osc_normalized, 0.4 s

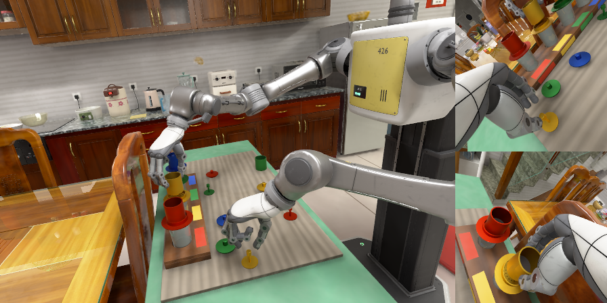R 798 50 168, 0 0 -100, 81 59 0, 42, tips 14 21 134, 26 79 135, 8 78 135, -11 47 60. L 639 266 77, 8 -4 -100, -90 43 -9, 25, tips 15 -30 134, 25 -71 135, 7 -71 135, -11 -44 71. Base. Camera 732 712 485, -14 -92 -37, -97 20 -11

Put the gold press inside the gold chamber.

[0.002, -0.006, -0.039, 0.000, 0.000, 0.000, 0.49, 0.006, 0.000, 0.000, 0.000, 0.000, 0.000, 0.000, 0.000, 0.000, 0.000, 0.000, 0.000, 0.000, 0.001, -0.092, 0.000, 0.000, 0.000, 0.73, 0.005, -0.033, 0.001, 0.000, 0.032, 0.000, 0.000, 0.030, 0.000, 0.000, 0.000, 0.000, 0.000, 0.000, 0.000]
